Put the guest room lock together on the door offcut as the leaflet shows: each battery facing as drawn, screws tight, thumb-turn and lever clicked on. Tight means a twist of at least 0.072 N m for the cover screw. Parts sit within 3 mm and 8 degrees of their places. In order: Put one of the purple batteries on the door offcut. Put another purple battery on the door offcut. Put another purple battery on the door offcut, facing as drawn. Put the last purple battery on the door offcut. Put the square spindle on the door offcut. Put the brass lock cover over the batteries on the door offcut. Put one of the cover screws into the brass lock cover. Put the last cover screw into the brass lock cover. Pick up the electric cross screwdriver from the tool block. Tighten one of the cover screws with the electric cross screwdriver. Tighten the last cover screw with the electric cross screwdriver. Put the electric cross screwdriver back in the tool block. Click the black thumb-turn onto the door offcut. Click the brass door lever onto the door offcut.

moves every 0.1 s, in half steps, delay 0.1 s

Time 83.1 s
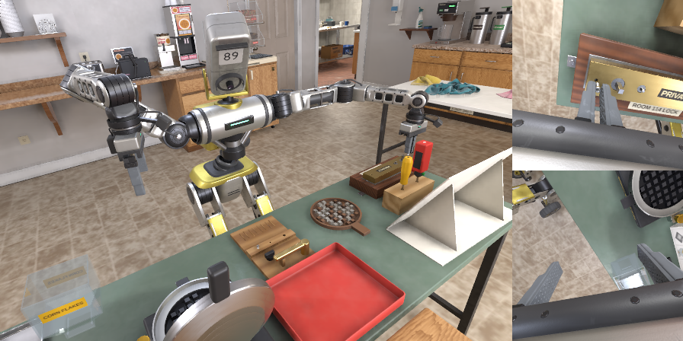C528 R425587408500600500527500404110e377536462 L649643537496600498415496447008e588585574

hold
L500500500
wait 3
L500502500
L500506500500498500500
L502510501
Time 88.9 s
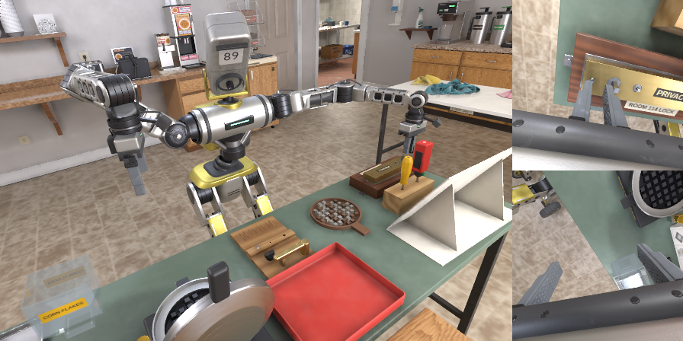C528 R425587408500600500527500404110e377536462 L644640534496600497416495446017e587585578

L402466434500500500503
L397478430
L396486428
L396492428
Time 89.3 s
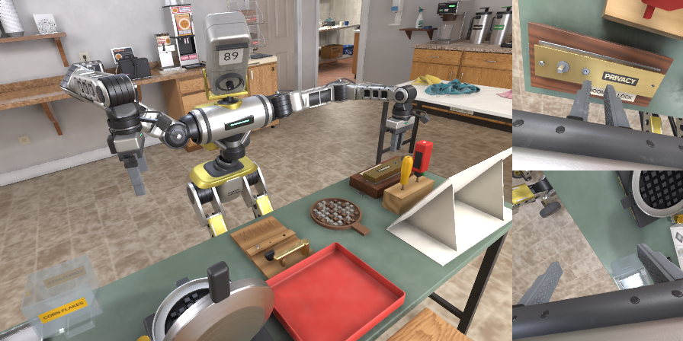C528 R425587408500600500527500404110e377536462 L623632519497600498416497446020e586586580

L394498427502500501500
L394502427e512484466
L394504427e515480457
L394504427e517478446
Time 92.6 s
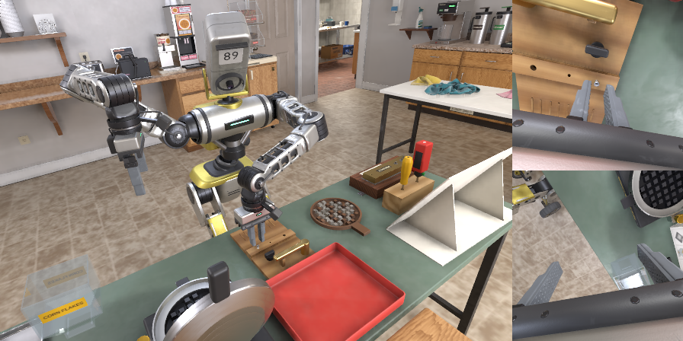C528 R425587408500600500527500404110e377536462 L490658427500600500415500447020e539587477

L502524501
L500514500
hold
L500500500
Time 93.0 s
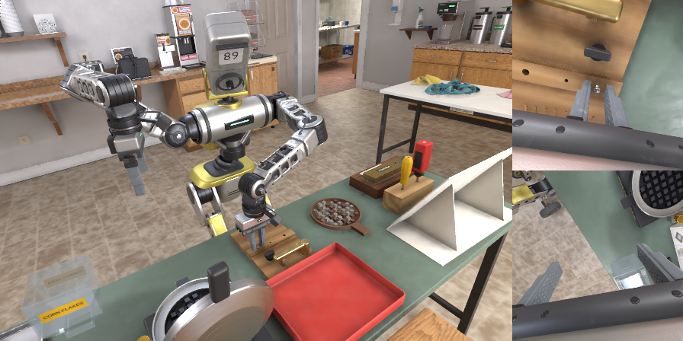C528 R425587408500600500527500404110e377536462 L490661427500600500415500447020e539589477

L500500500500500500480
hold
hold
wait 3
L502482501
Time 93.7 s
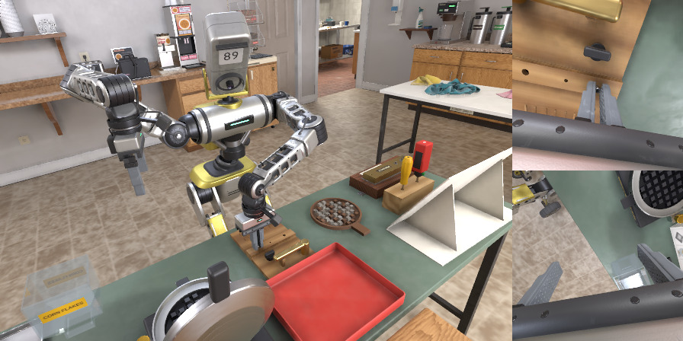C528 R425587408500600500527500404110e377536462 L490661427500600500415500447008e539589477

L509466505
L538458526e547464517
L568458547e578458532
L586462562e597462549
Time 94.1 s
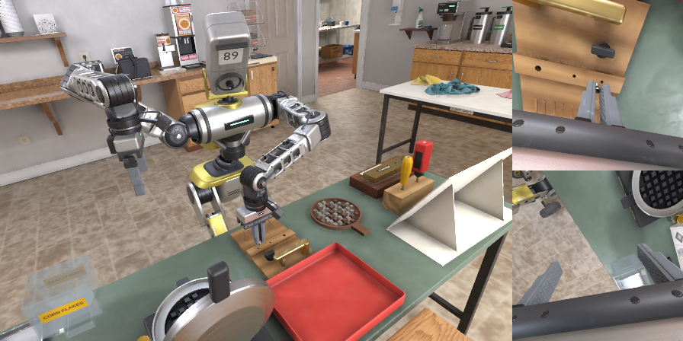C528 R425587408500600500527500404110e377536462 L495654431500600499415500447008e549582481

L594468569e603470564
L598474570e598476572
L598478570502500501500e590480580
L600480571e585484589
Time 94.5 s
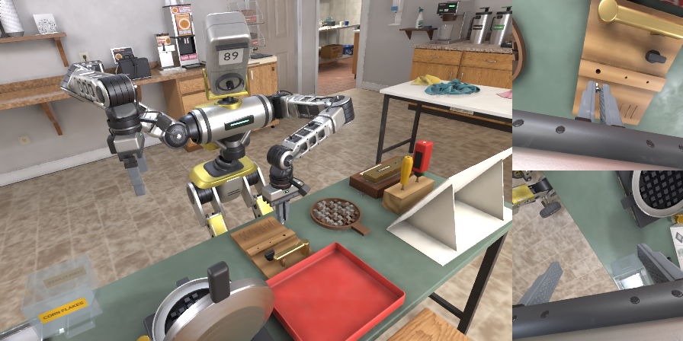C528 R425587408500600500527500404110e377536462 L516647445499600499415499447008e570576497

L599482573500500500500e576486597
L599484573500500500500
L601486574502500501500
L602486572
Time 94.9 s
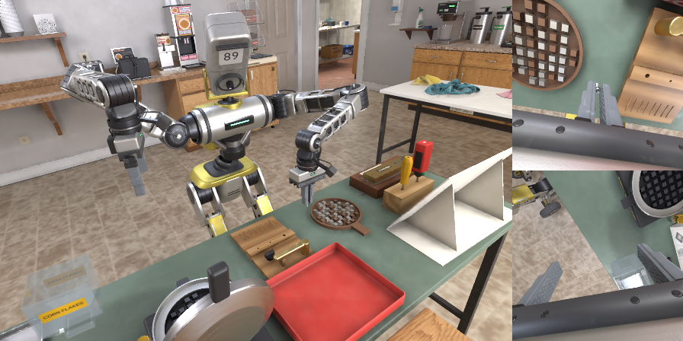C528 R425587408500600500527500404110e377536462 L537643461499600498415498447008e585575519

L600488571500500500500
L602490572500500500500e528506620
L602492572e517510616
L600492571502500501500e507516613
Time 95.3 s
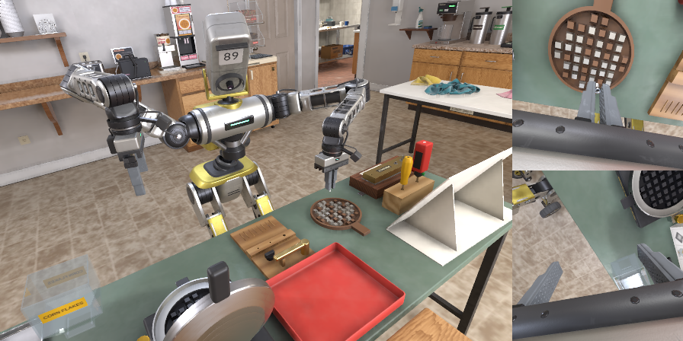C528 R425587408500600500527500404110e377536462 L559640477498600498415497447008e592577546

L600494571e498520608
L600496571500500500500e490520600
L600500571
L600504571
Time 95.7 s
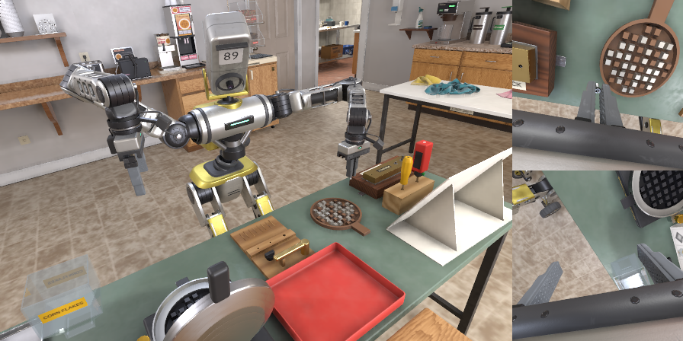C528 R425587408500600500527500404110e377536462 L581639492497600497415496447008e590582568

L597508568
L574516554500500500500
L549522536
L526516517
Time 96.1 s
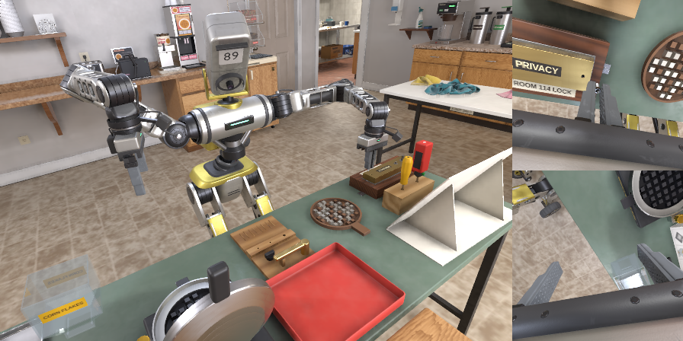C528 R425587408500600500527500404110e377536462 L599642506496600497415495447008e587586578

hold
hold
hold
hold
hold
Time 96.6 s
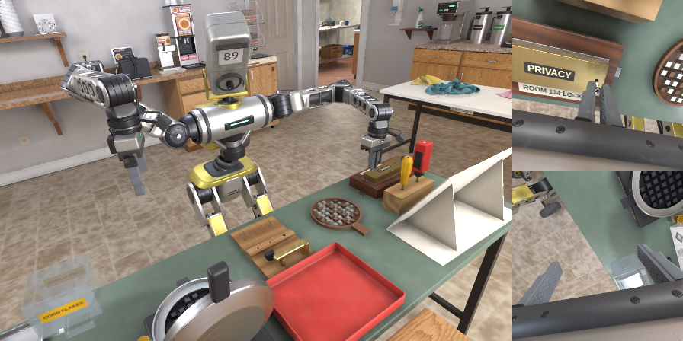C528 R425587408500600500527500404110e377536462 L601643507497600497415496447008e587586579

hold
L500502500
L500506500499498502500
L500510500
L502510501
L502510501
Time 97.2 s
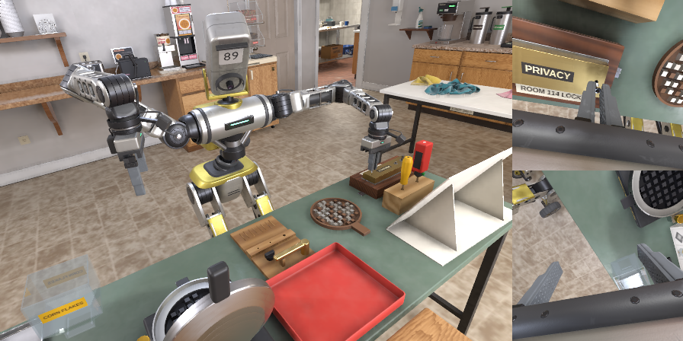C528 R425587408500600500527500404110e377536462 L602645507496600497416495446008e587586578

L500510500
L500510500
L500508500
L500508500
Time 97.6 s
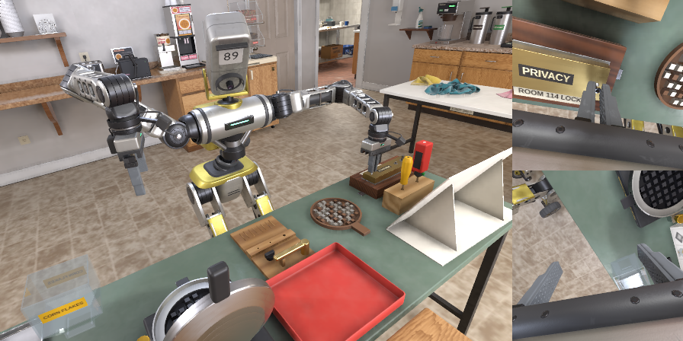C528 R425587408500600500527500404110e377536462 L602647507496600497416495446008e587586578

L500510500
L500510500
L500508500
L498506499
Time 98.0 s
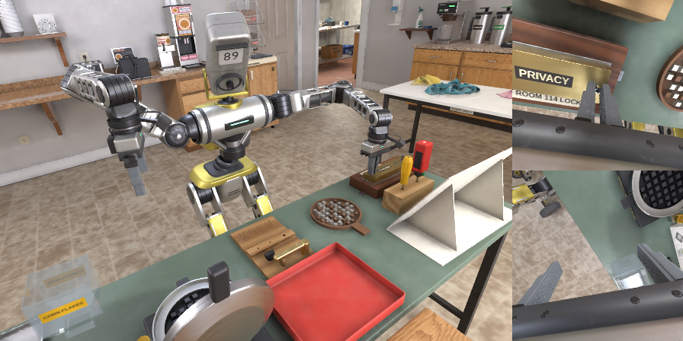C528 R425587408500600500527500404110e377536462 L602649507496600497416495446008e587586578

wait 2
L500500500
hold
L500500500502500501510
L500500500502500501509
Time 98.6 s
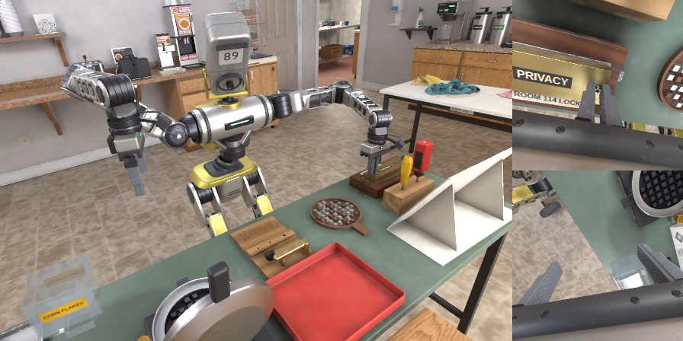C528 R425587408500600500527500404110e377536462 L601649507496600498416495446016e587586578

L500500500500500500500
hold
hold
hold
L500480500
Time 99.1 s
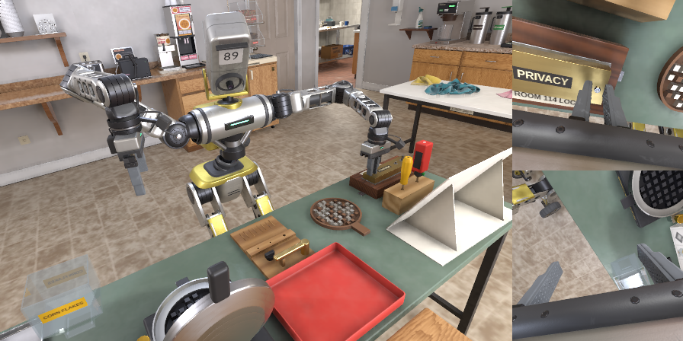C528 R425587408500600500527500404110e377536462 L601649507496600498416495446017e587586578

L503454499500502500500
L508420496500508500500
L513396494501516498500
L524386487499532497500
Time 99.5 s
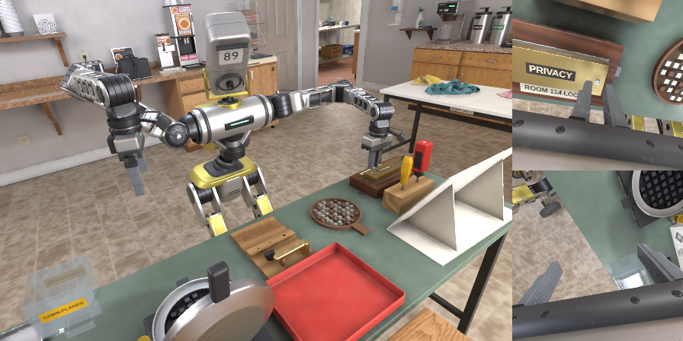C528 R425587408500600500527500404110e377536462 L603636506496600498414495450017e587584577

L538388482499548497540e512466460
L556402473501568496540e514454443
L569418467501584496533
L574440464499594496500
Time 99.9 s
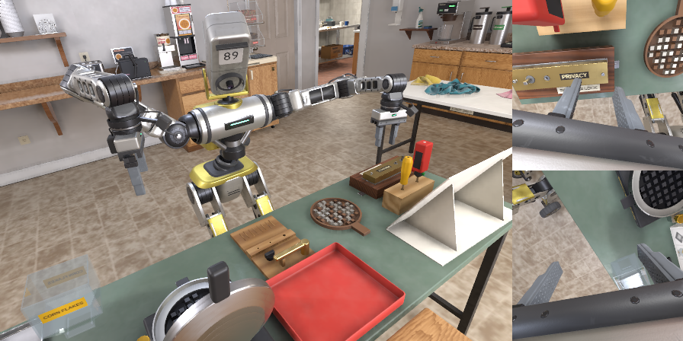C528 R425587408500600500527500404110e377537462 L612613502497600498401497490064e590576566

L576462463499596496500
L579484462499596496500
L576502463500594494500
L561516471502576494500e499490436
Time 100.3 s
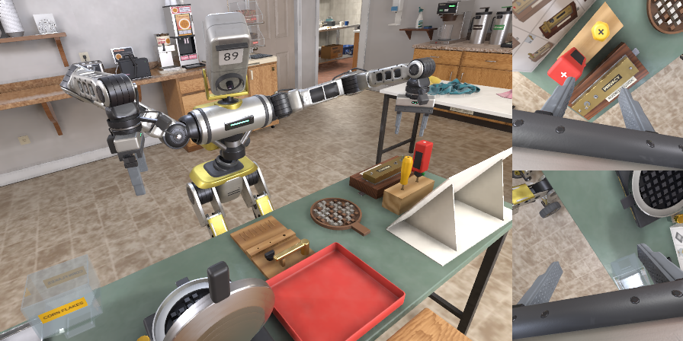C528 R425587408500600500527500404110e377536462 L629605494498600499419499559064e591571549

L543522479501554496500e498494453
L525516490501528498500
L510508497499510497500
hold
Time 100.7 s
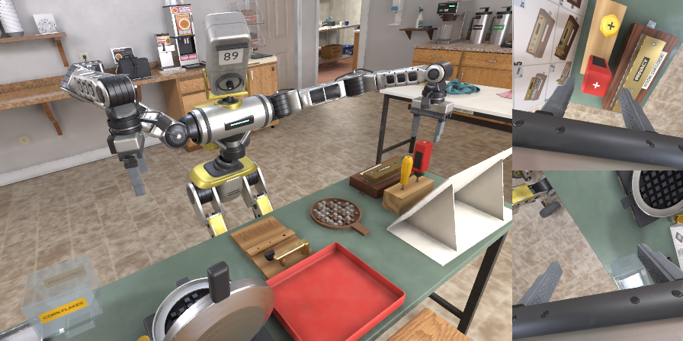C528 R425587408500600500527500404110e377536462 L637609490499600500443499582064e590571542

hold
L501526498501502498500
L501552498503506499500
L502572501
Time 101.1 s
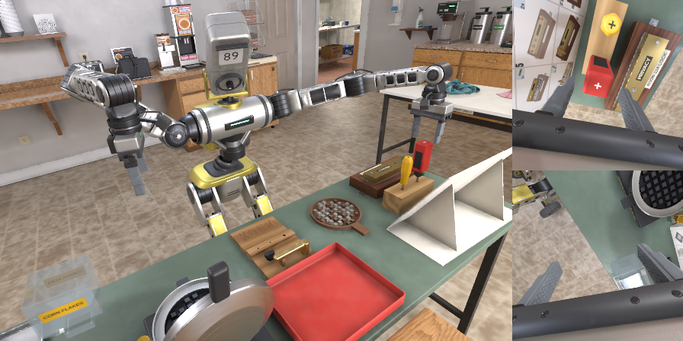C528 R425587408500600500527500404110e377536462 L637612490500600500445500584064e591573544

L500576500
L500562500
L500542500
L500520500
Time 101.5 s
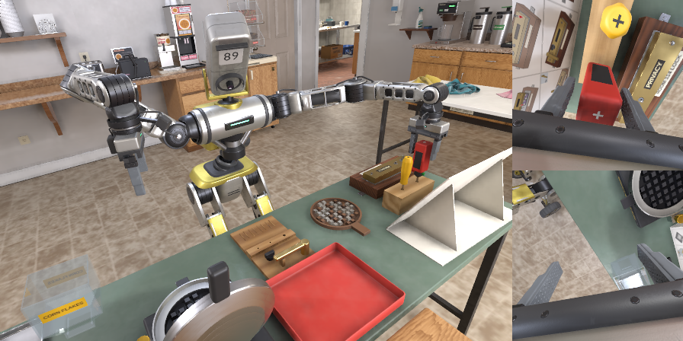C528 R425587408500600500527500404110e377536462 L637627490500600501446499584064e592578546

L500506500
hold
L500500500500500500460
L500500500500500500460
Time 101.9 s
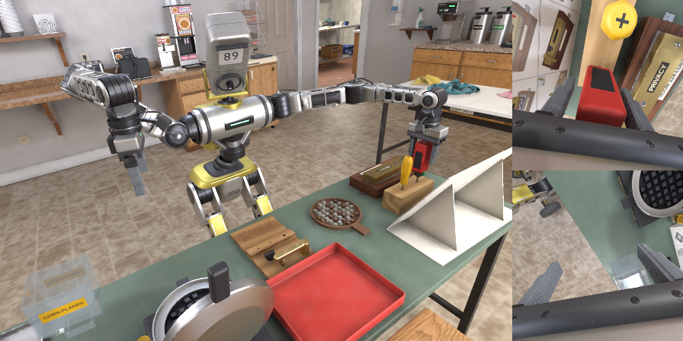C528 R425587408500600500527500404110e377536462 L637628490500600501446500584060e592579546

L500500500500500500460
L500500500500500500490
L499500502500500500490
L499500502500500500490
hold
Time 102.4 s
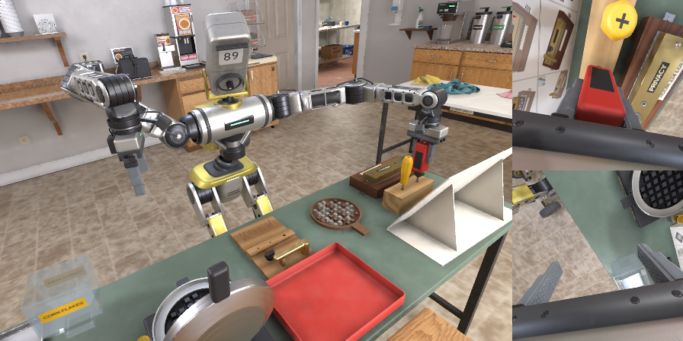C528 R425587408500600500527500404110e377536462 L637628490501600500446500584042e592579546

L500500500
hold
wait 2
L500476500
L500450500
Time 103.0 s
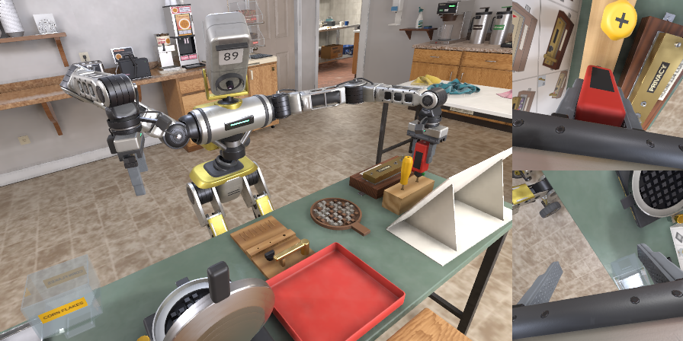C528 R425587408500600500527500404110e377536462 L637627490500600500446500584042e592578546

L500428500500500500500e493468491
L495420502
L477426511
L454440522
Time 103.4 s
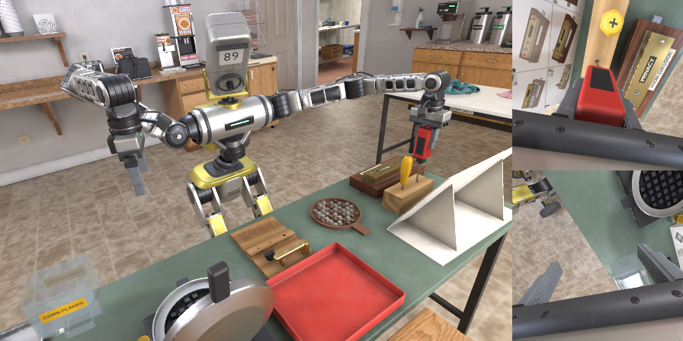C528 R425587408500600500527500404110e377536462 L635611491500600501446500584042e591572546

L425458537
L405474547
L395488552499500502500
L392496553
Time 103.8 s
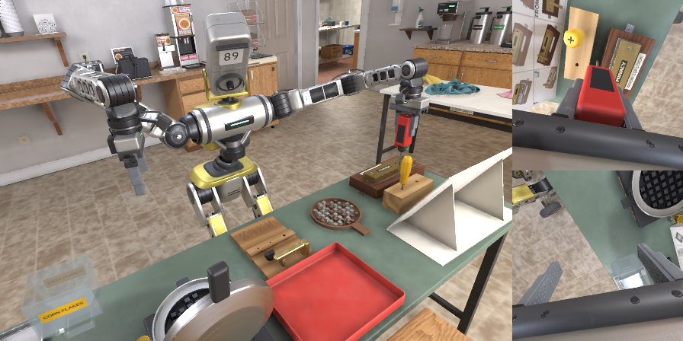C528 R425587408500600500527500404110e377536462 L616605500501600500446501584042e590575563

L413506544
L439514529
L467512516
L487504506
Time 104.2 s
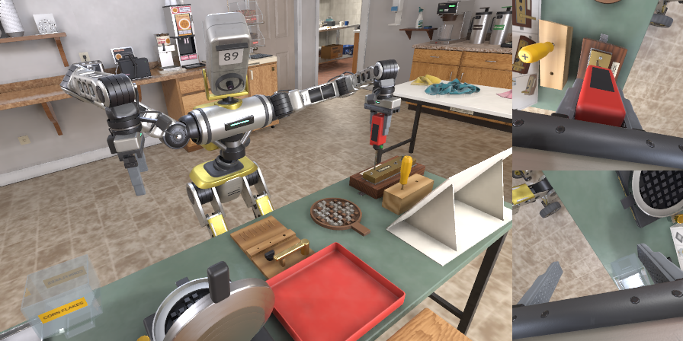C528 R425587408500600500527500404110e377536462 L602607507501600500446500584042e588579573

hold
hold
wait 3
L498504499
L498512499501502498500
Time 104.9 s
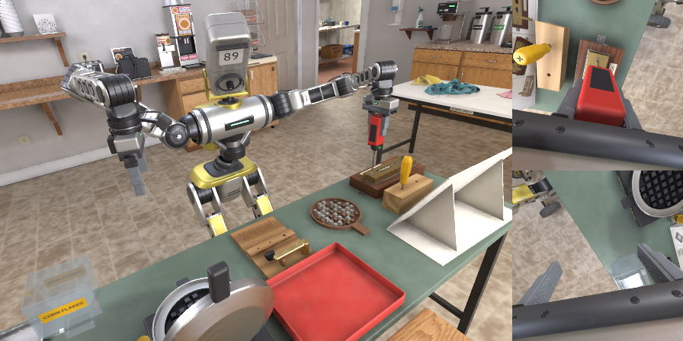C528 R425587408500600500527500404110e377536462 L602608507500600500446500584042e588579573

L500514500
L500512500
L498508499
hold
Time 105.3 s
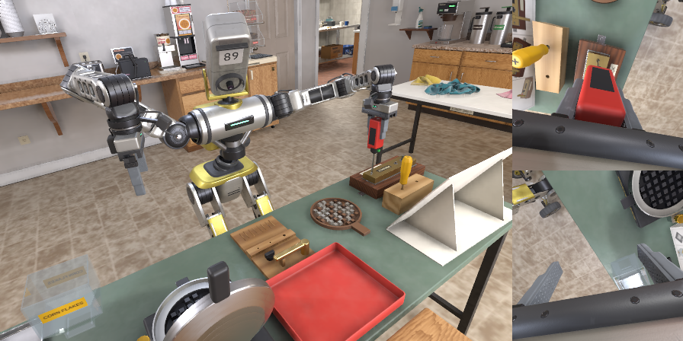C528 R425587408500600500527500404110e377536462 L601611507501600501447500585042e588580574

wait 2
L500502500
L500508500
L500514500
L502518501
L502520501
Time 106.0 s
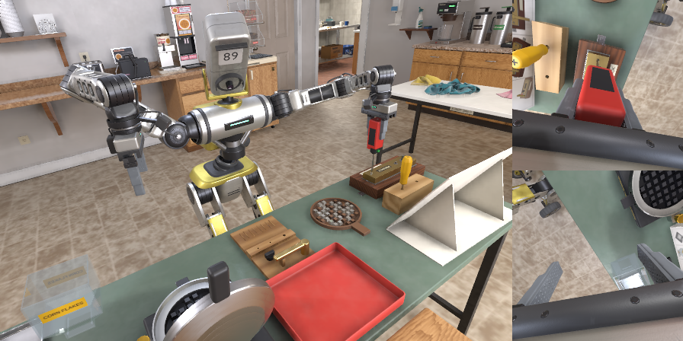C528 R425587408500600500527500404110e377536462 L601611507502600501447500585042e588580574

L502522501
L502524501
hold
hold
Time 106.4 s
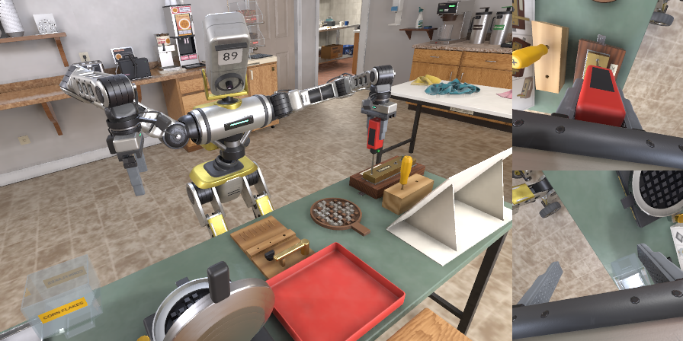C528 R425587408500600500527500404110e377536462 L601611507502600501447500585042e588580574

hold
hold
L503524499
hold
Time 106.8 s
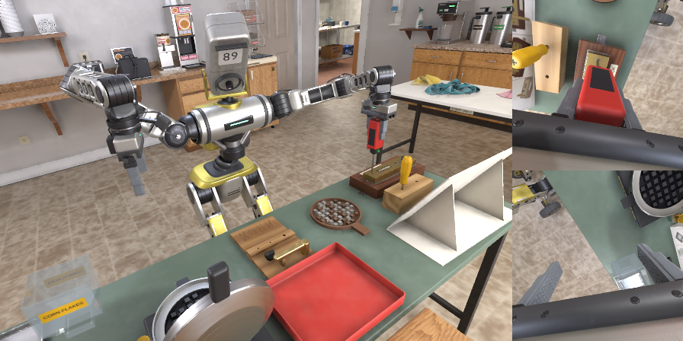C528 R425587408500600500527500404110e377537462 L601611507502600501447500585042e588580574

hold
L502524501
hold
hold
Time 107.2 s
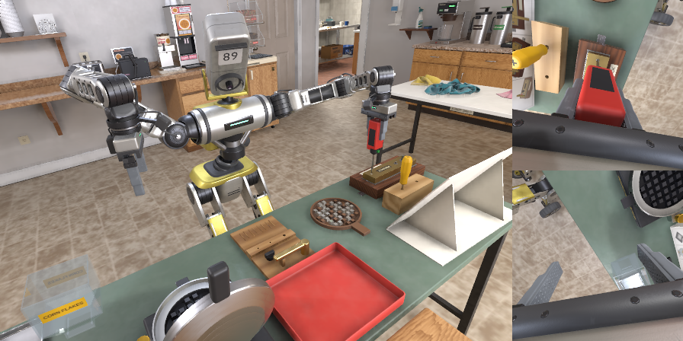C528 R425587408500600500527500404110e377536462 L601611507502600501447500585042e588580574

L502524501
hold
L502524501
hold
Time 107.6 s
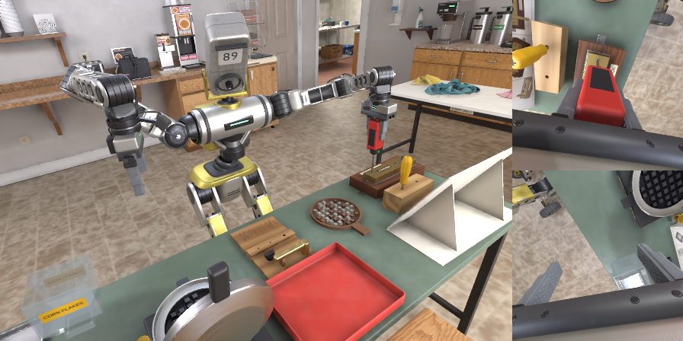C528 R425587408500600500527500404110e377536462 L601612507502600501447500585042e588580574

L502524501
L502526501
hold
hold
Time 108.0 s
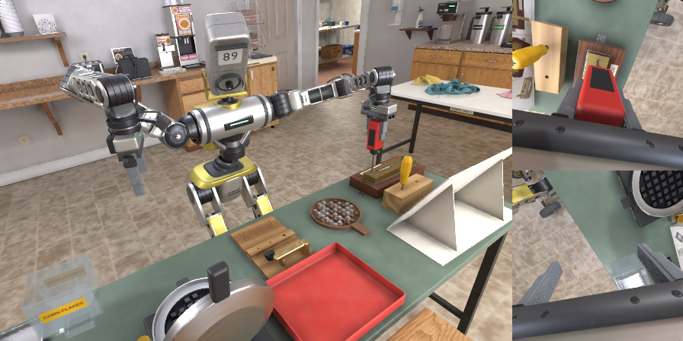C528 R424587408500600500527500404110e377536462 L601612507502600501447500585042e588580574

hold
hold
hold
hold
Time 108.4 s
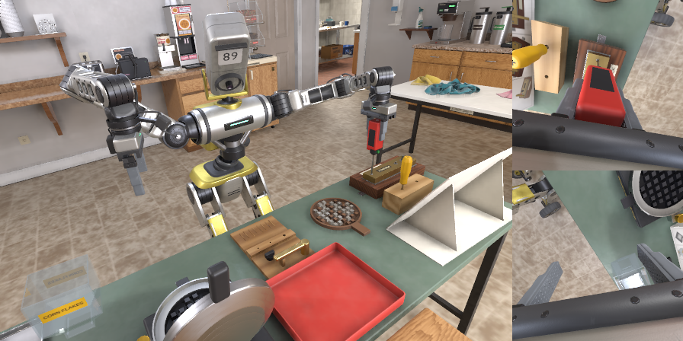C528 R425587409500600500527500404110e377536462 L601612507501600500445501584042e588581574

hold
hold
hold
hold
L503510499
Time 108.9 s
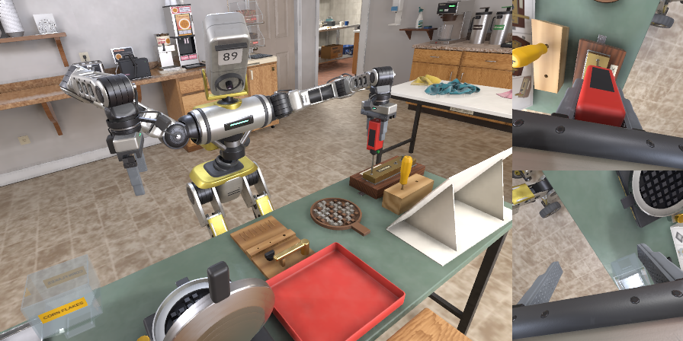C528 R425587408500600500527500404110e377536462 L601612507502600500445501584042e588581574

L504494501
L514476507
L528460518
L557446537
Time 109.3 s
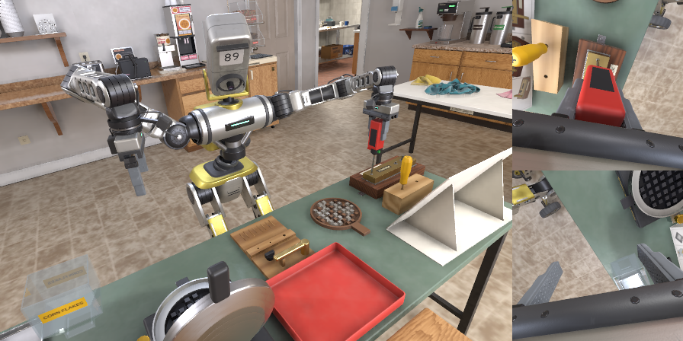C528 R425587408500600500527500404110e377537462 L604608509500600500447500585042e588580574

L580464551
L594480558e494490511
L597484562e495486507
L597488562e498488499
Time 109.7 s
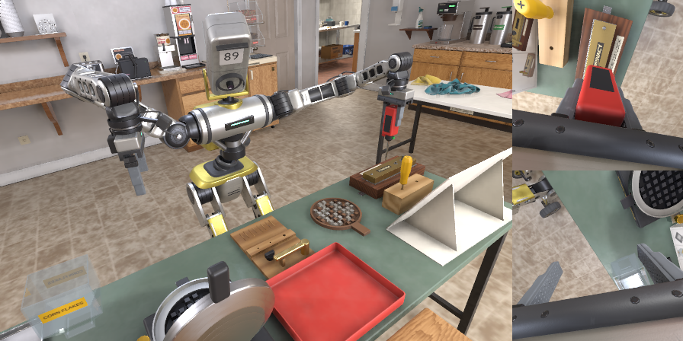C528 R425587408500600500527500404110e377536462 L623602521500600500447500585042e587578575

L595496561
L596504559
L590514557
L568524543501498498500
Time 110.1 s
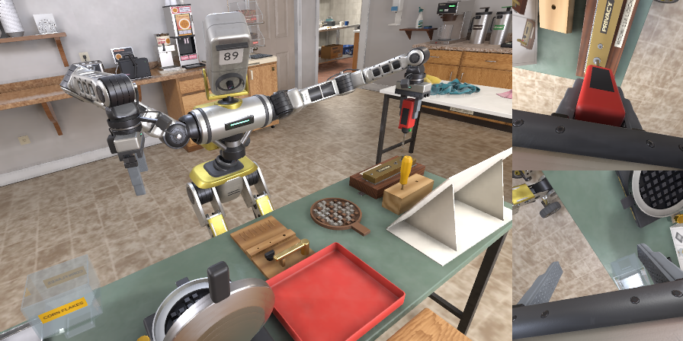C528 R425587408500600500527500404110e377536462 L646604535500600500447500585042e588576571

L542528525
L519518511
hold
hold
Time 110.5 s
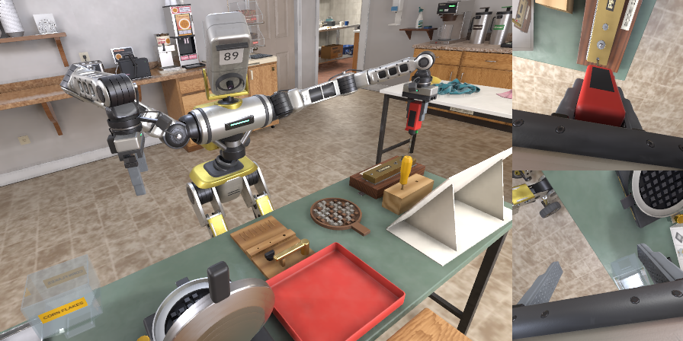C528 R425587408500600500527500404110e377536462 L649608537501600500446500584042e589576570

hold
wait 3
L498506499502502501500
L499512497503502499500
L501514498
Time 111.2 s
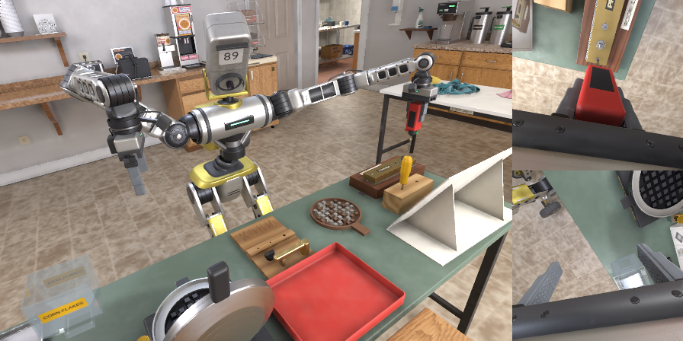C528 R425587408500600500527500404110e377536462 L649609537501600501447499585042e589577570

L500510500
L499506502
hold
hold
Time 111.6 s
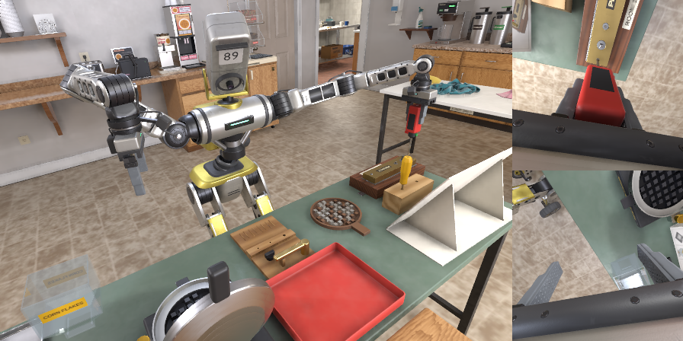C528 R425587408500600500527500404110e377536462 L649611537501600501447500585042e589577571

L500502500
L500508500
L500512500
L502518501
L501520503
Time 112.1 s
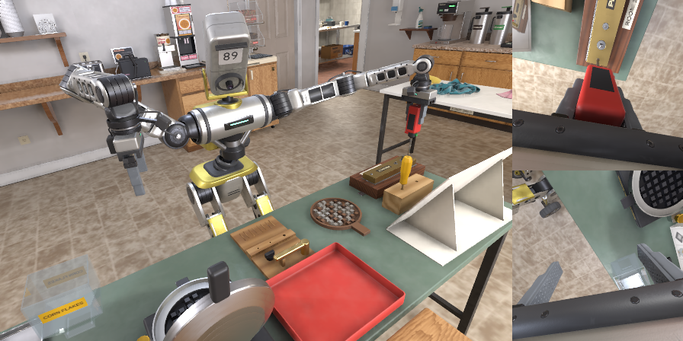C528 R425587408500600500527500404110e377536462 L649611537502600502447500585042e589577571

L501522503
L503524503
hold
hold
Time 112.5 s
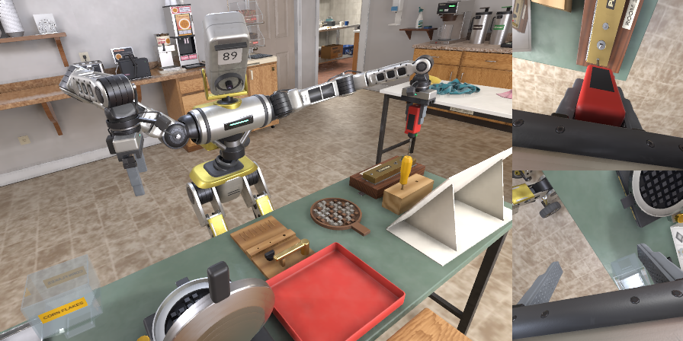C528 R424587408500600500527500404110e377536462 L649611537502600502447500585042e589578571

L503524503
hold
L503524503
hold
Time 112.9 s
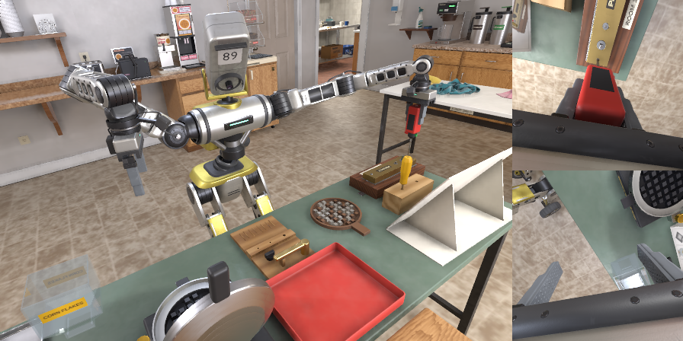C528 R424587408500600500527500404110e377536462 L649611537502600502447500585042e589578571

L503526503
hold
hold
hold
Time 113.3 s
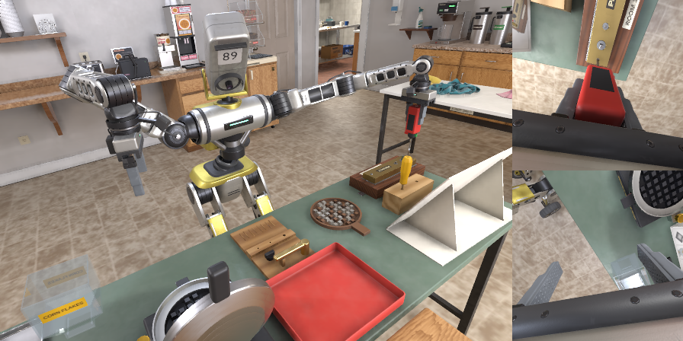C528 R424587408500600500527500404110e377536462 L649611537502600502447500585042e589578571

hold
hold
hold
L503524503
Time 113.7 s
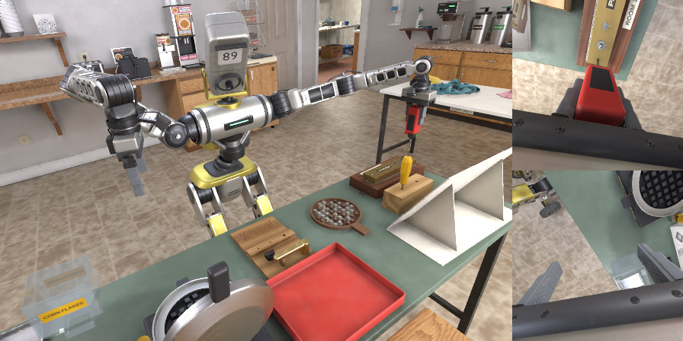C528 R424587408500600500527500404110e377536462 L649611537502600502447500585042e589578571

hold
L503524503
L503526503
hold
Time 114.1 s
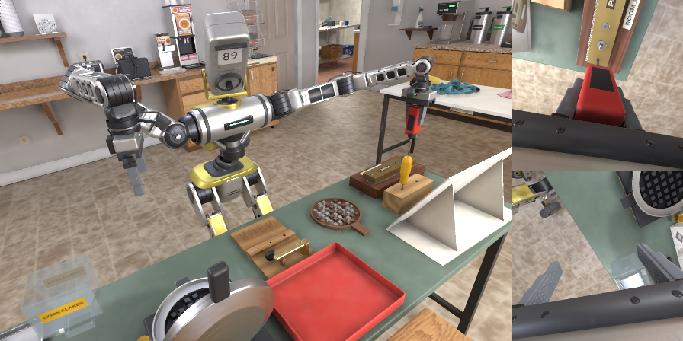C528 R424587408500600500527500404110e377536462 L649612537502600502447500585042e589578571

hold
hold
hold
hold
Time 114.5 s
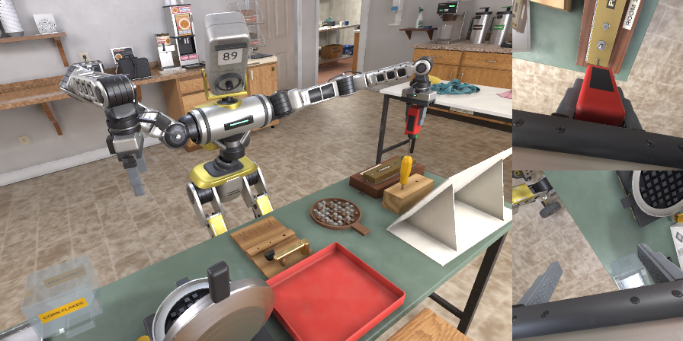C528 R424587408500600500527500404110e377536462 L649612537502600501446500584042e589578571

hold
L504524501
hold
hold
